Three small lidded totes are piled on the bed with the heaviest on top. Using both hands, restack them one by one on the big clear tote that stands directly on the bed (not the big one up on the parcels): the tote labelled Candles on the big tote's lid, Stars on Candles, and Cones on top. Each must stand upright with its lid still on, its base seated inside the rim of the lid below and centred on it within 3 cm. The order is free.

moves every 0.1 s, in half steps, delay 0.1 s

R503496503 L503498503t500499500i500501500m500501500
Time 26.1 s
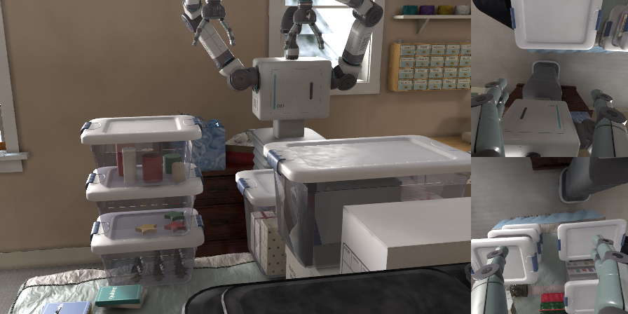C516 R476526744501600500599499517126t500425646i512574647m488574647e452503828 L566532762500600500402500482126t500575645i512426647m488426647e642498814

R487500505498500499500e479516499 L495502497503496503500t500494500i500506500m500506500
R461506508491502498500e452538504 L484510486506492509500t500488500i500512500m500512500
R429514512486502495500 L470520473512486513500t500491500i500506500m500506500
R407518516484504494500 L462526464517480516500t500493502i500505501m500505501
R397520517481504492500e448554547 L458530459520478520500t500503500i500501500m500501500
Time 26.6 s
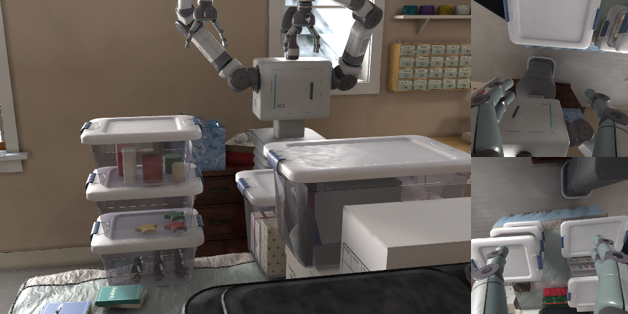C516 R463529745504600492599498516126t500425646i512574647m488574647e441512832 L561535757492599508404494473111t500564646i512436647m488436647e640501807

R393520518480504493500e451558548 L458532457520476522500t500500499i500504499m500504499
R395520519480504495500 L461532461520476522500
R393522520480506495500 L461530463520476522500t500497500i500501500m500501500
R397524517482506494500 L462530464520478522500t500486502i500510502m500510502
R392526516482506494500 L461530463520476522500t500498500i500499500m500499500
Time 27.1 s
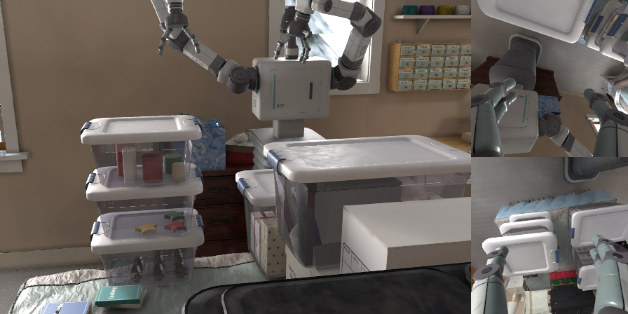C516 R436536748510596474599493512126t500425646i512574647m488574647e429529843 L549544746471593522414484452102t500560646i512441647m488441647e637510795

R394530513481506497500 L462528466522476521500i500498499m500498499
R392532514479508497500 L465526468522476521500e491536465
R396536515479508497500 L465526470522478521500
R399538516479508497500 L466524474520478520500i500499500m500499500
R401544516476508496500 L469524475522478519500
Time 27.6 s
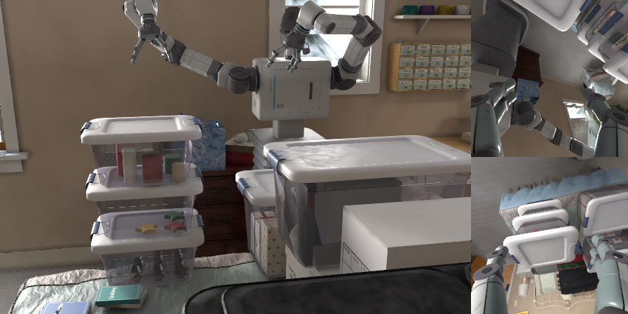C516 R408545750512589457599491508126t500425646i512574647m488574647e423544851 L539551738450581531429481433105t500561646i512439646m488439646e636520786

R404550513474508496500 L471520477522478519500
R406554510475508498500 L473518476522478519500
R407560508473508499500 L474516478523478519500
R414562504473508499500 L477512481523478517500
R416568501471510499500 L478510481523478517500
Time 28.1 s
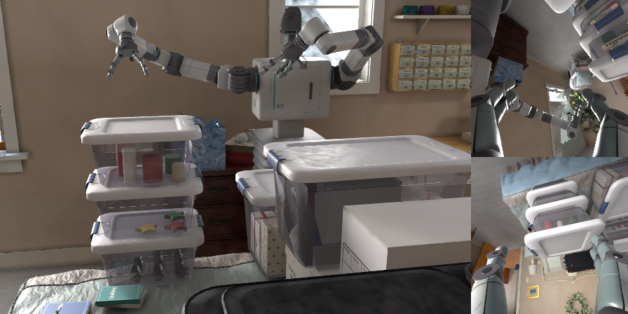C516 R384560751511576436599489504126t500425646i512574647m488574647e422559859 L531556731432565534446487417105t500561646i512439646m488439646e637529779

R418572496471510499500 L481508482523478517500
R421574492471510499500 L481508482523480517500
R426576484471510499500 L483502484523480517500e505524488
R428576479471510499500 L485498483522480515500
R431580473471510499500e494572477 L489496482524480514500
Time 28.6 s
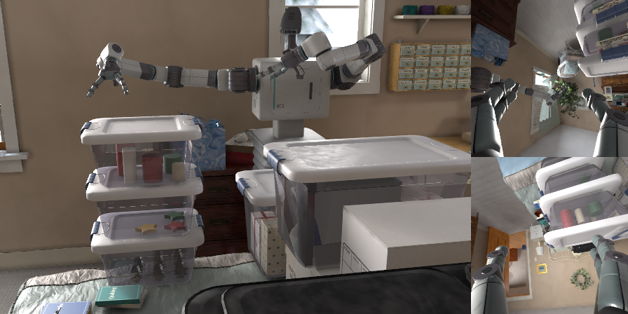C516 R363579747506557418599487498126t500425646i512574647m488574647e421575860 L525557726418548532463499407105t500561646i512439646m488439646e640536776

R435578465473512501500e493572465 L489494482526480514500
R438578454476512502500e492566453 L491490482528480513500
R441572447478512502500 L493484481528482511500
R445568440480514501500 L494480479528482511500
R449562433486514502500 L496482476530480511500
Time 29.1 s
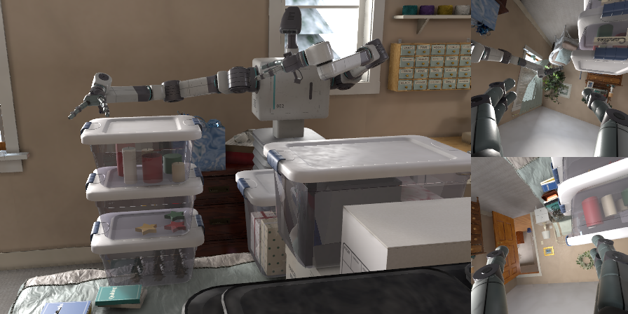C516 R346599734497539408599486491126t500425646i512574647m488574647e420590848 L522554720409531527478519404105t500561646i512439646m488439646e641542774

R454552425492514502500 L500474475530480511500
R460542417499514502500 L504470474532482510500
R470528415507516502500 L505464472533482508500
R480514416515516502500 L507462471533482508500
R490500422522518505500 L509460473533480506500
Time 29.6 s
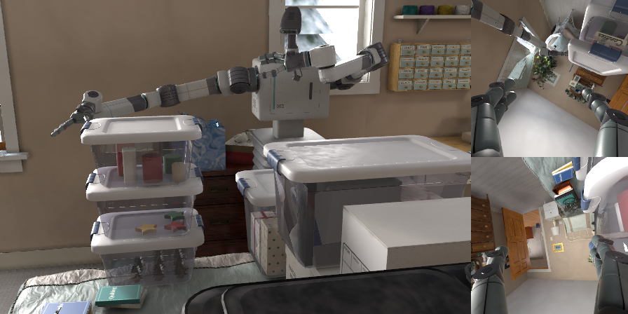C516 R336610712486540410597488479126t500425646i512574647m488574647e417588827 L522547711403518518491545411105t500561646i512439646m488439646e642544774

R497492426524520506500 L511458472533480506500
R506490436522520507500 L512460474530484505500
R510492450519516508500 L511466479524486504500
R508494469512512505500 L505478488515490502500e493488504
R506494490 L503488497
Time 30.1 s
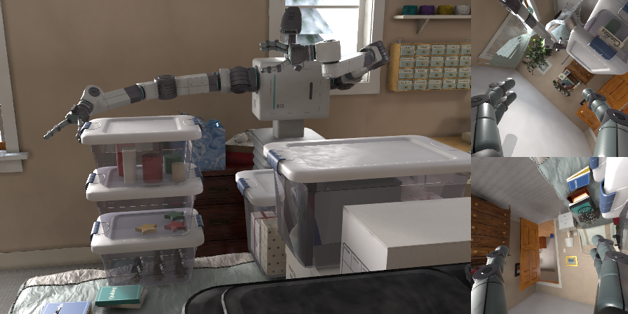C516 R336610697472553420594498466126t500425646i512574647m488574647e417578815 L524539705401511509500563423105t500561646i512439646m488439646e643542774

L501496504502500499500
hold
hold
hold
hold
L503496503
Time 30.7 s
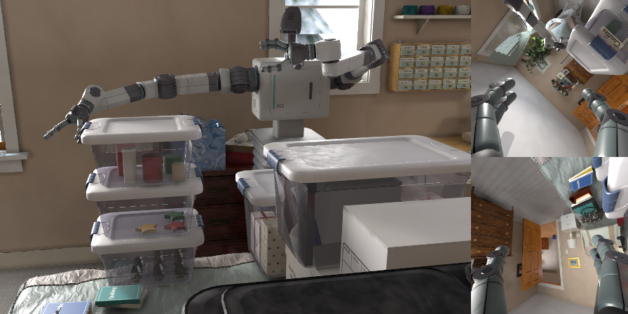C516 R336610696470554421593498464126t500425646i512574647m488574647e417577813 L524538704401511508501565424105t500561646i512439646m488439646e643541775

L503494505
R505496505 L504494507
hold
hold
hold
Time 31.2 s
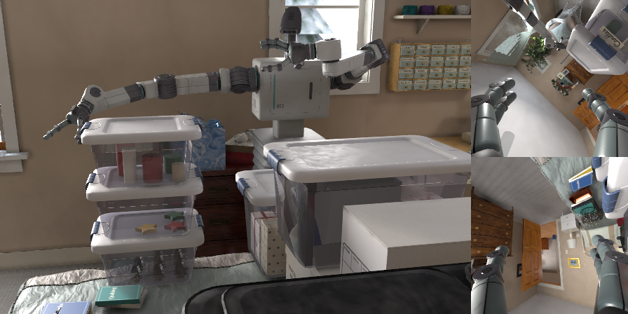C516 R336611696470554421593498464126t500425646i512574647m488574647e417577813 L524538705401511508501565424105t500561646i512439646m488439646e643540775

L503498503
R505500505 L503504503e497516495
R505508505e501506496 L503512503e499532490
R503520505e501516496 L504522501e501548487
R503526503501500502500e500526494 L504530501e500554485
R505536503e500534494 L504538501e502560485
R505540503e501534496 L502544501e504562484
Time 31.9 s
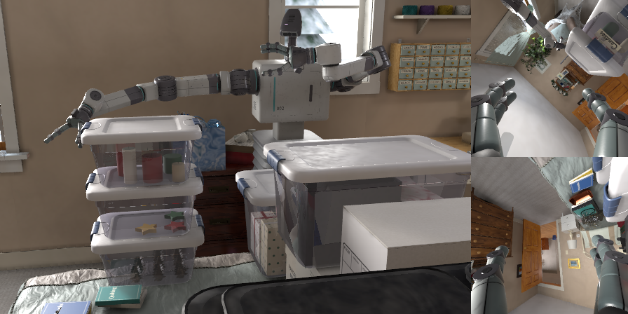C516 R336616697470554421593499464126t500425646i512574647m488574647e417582813 L524544704401511508501565424105t500561646i512439646m488439646e645551772

R505534503e501530496 L503538503e501552487
R503530505500500500500e500530494 L502532506501500502500e501546489
R503530505e500532492 L503532503e501546487
R503530503e502534491 L503532503500500500500e500546485
R504532501e502534491 L502534501e500546485
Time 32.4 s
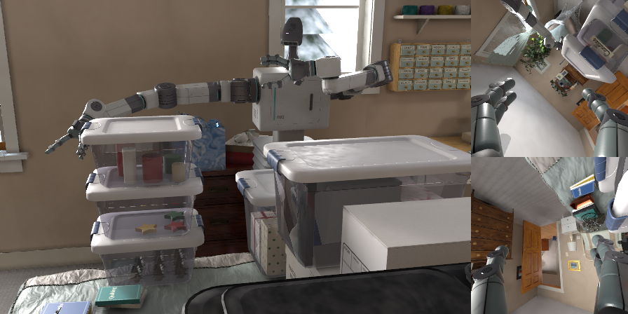C516 R336627696470554421593499464126t500425646i512574647m488574647e417590813 L524555704401510508501565424105t500561646i512439646m488439646e648564769

R505534503e502536491 L502536501e502548483
R503536503e502538491 L502538501e502552483
R503534503e501538489 L503538503e504550482
R503536503500500500500e501540489 L503540503e504552482
R503538503e501544489 L503540503e504554482
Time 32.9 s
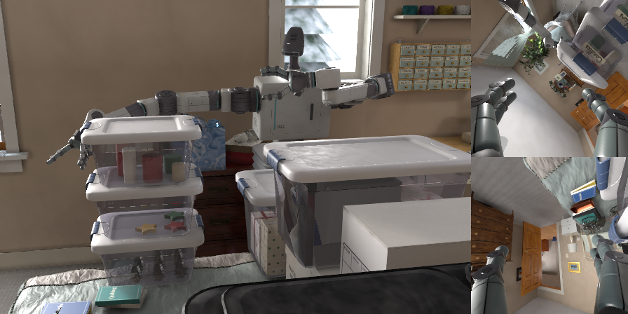C516 R336637696470554421593499464126t500425646i512574647m488574647e417599813 L525565703401511508501565424105t500561646i512439646m488439646e650576765

R505538503e501540489 L503540503e503552481
R505536503e501538489 L501536504e504550482
R503542505e503542489 L503542503502500499500e505558480
R502540501e503546487 L503544503e505560478
R502540501500500500500e503544487 L502544501e505558478
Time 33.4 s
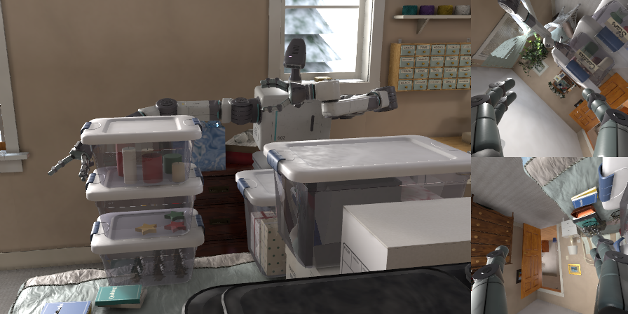C516 R336649696470555422593499464126t500425646i512574647m488574647e418610812 L525577703401511508501566425105t500561646i512439646m488439646e653591761

R501540502e503544487 L501542504e505556478
R503544503e503546487 L501544504e505558478
R501540504e503544487 L503542503e505558478
R503536503e503540487 L503536503e505554478
R502536501e505542486 L503536503e505552478
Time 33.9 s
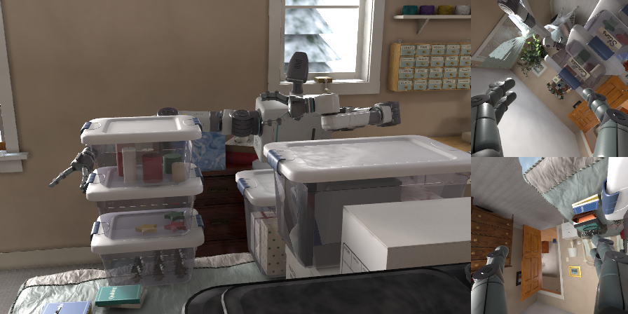C516 R336661696470555422593499464126t500425646i512574647m488574647e419620811 L525589703401511508501566425105t500561646i512439646m488439646e656605756

R503542503e504546484 L503544503e504560476
R502542501e504548484 L501544504e504560476
R501538502e505544486 L501540504e504556476
R501534504e505542486 L501536504e505552478
R503536503e507542486 L503536503e505552478
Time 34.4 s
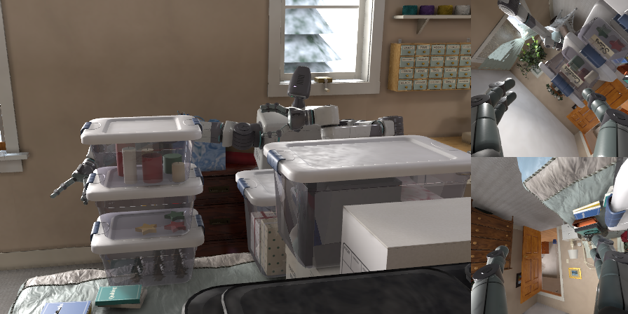C516 R336672696470555422593499464126t500425646i512574647m488574647e420630810 L525600703401511508501566425105t500561646i512439646m488439646e659618751

R501538504e506544484 L503538505e504558476
R502538501e506544484 L503540505e504558474
R503532503e507540486 L502534506e502552477
R502528506e509538485 L500528506498500501500e502548477
R502526506e508540483 L500526508e500550475
